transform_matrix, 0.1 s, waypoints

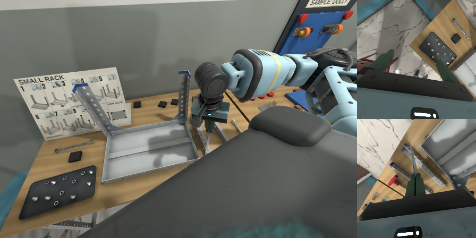R 318 -296 185, -9 -13 -99, 78 60 -15, 2. L 406 418 243, 34 8 -94, 25 -97 1, 110. Base. Head -32 49. Camera 129 -42 576, 56 -35 -75, -53 -85 0
right matrix: -0.616 0.782 -0.089 0.318 0.786 0.604 -0.134 -0.296 -0.051 -0.153 -0.987 0.185; gripper: 0.002
left matrix: 0.907 0.252 0.338 0.406 0.239 -0.968 0.081 0.418 0.347 0.007 -0.938 0.243; gripper: 0.110
base: 0.000 0.000 0.000
head: -0.560 0.850

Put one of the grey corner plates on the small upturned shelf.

right matrix: -0.857 0.503 -0.110 0.286 0.515 0.845 -0.144 -0.187 0.020 -0.180 -0.983 0.178; gripper: 0.000
left matrix: 0.909 0.251 0.333 0.406 0.238 -0.968 0.081 0.419 0.342 0.005 -0.940 0.241
head: -0.550 0.850
